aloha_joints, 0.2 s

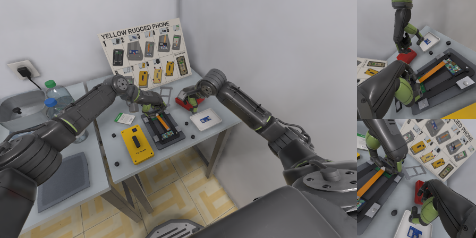R joints 33 43 -27 107 39 -81 26, 525 -264 49, -1 0 -100, 99 10 -1, 19, tips 17 23 107, 17 71 107, 6 44 74, -10 40 66, -22 39 60. L joints 73 -1 -77 48 97 -56 -46, 556 -126 33, 0 -7 -100, -11 99 -7, 1, tips 19 -35 106, 19 -57 107, 7 -45 63, -10 -43 55, -22 -42 51. Torso joints 361. Base. Head -23 49. Camera 95 -33 537, 60 -26 -76, -39 -92 0
[1.275, -0.013, -1.353, 0.837, 1.696, -0.983, -0.797, 0.01, 0.019, -0.035, 0.106, 0.019, -0.057, 0.107, 0.007, -0.045, 0.063, -0.010, -0.043, 0.055, -0.022, -0.042, 0.051, 0.583, 0.746, -0.469, 1.864, 0.678, -1.410, 0.456, 0.20, 0.017, 0.023, 0.107, 0.017, 0.071, 0.107, 0.006, 0.044, 0.074, -0.010, 0.040, 0.066, -0.022, 0.039, 0.060, 0.361, 0.000, 0.000, 0.000, -0.403, 0.854]

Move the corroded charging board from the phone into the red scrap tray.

[1.280, 0.012, -1.354, 0.878, 1.691, -0.986, -0.774, 0.00, 0.020, -0.039, 0.103, 0.020, -0.052, 0.104, 0.007, -0.045, 0.063, -0.011, -0.044, 0.055, -0.021, -0.041, 0.051, 0.577, 0.739, -0.475, 1.888, 0.664, -1.423, 0.476, 0.16, 0.017, 0.027, 0.106, 0.017, 0.066, 0.107, 0.006, 0.044, 0.074, -0.010, 0.040, 0.066, -0.021, 0.039, 0.060, 0.361, 0.000, 0.000, 0.000, -0.403, 0.854]
